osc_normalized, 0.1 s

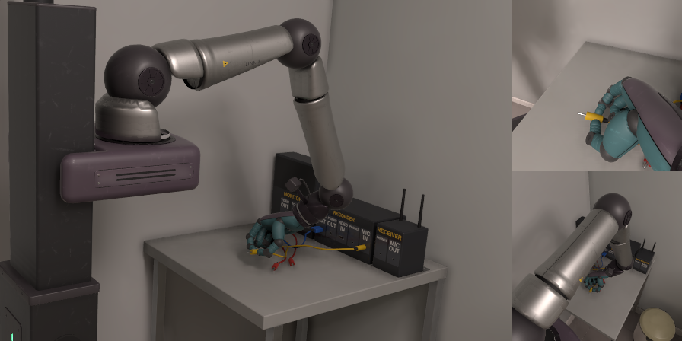R 415 82 32, -55 -1 -84, -1 100 0, 1, tips 18 35 106, 19 57 107, 6 45 62, -10 43 56, -22 42 51. Base. Camera -484 -1042 556, 60 77 -22, 79 -60 7

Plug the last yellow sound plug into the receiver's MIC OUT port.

[0.017, -0.014, 0.009, 0.017, 0.015, -0.090, 1.00, 0.000, 0.000, 0.000, 0.000, 0.000, 0.000, 0.000, 0.000, 0.000, 0.000, 0.000, 0.000, 0.000, 0.000, 0.000, 0.000, 0.000, 0.000]
